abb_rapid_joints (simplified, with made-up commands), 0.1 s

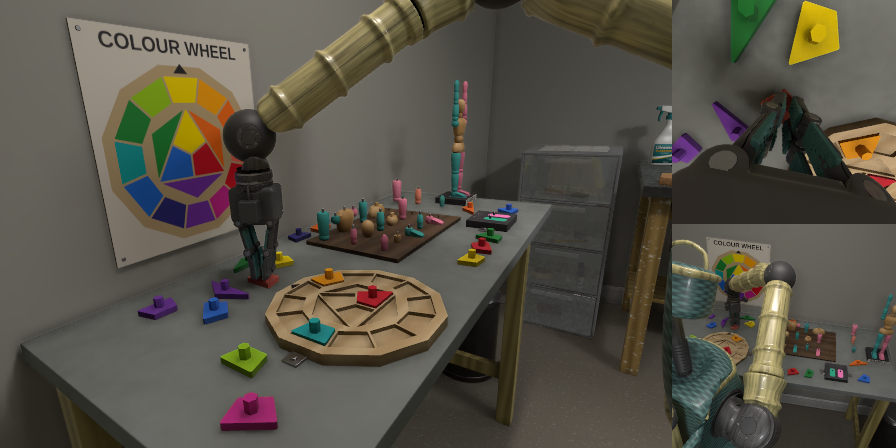R joints 123 -16 48 78 -38 -57 105, 696 313 34, 0 0 -100, -65 -76 0, 8. Torso joints 512. Base. Camera 62 570 297, 80 -53 -27, -56 -83 -4
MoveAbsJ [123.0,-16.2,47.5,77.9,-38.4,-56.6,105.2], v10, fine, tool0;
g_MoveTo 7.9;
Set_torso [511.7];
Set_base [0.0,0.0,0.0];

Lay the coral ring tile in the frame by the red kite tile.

MoveAbsJ [123.1,-16.1,47.6,77.8,-38.3,-56.8,105.1], v10, fine, tool0;
g_MoveTo 0.0;
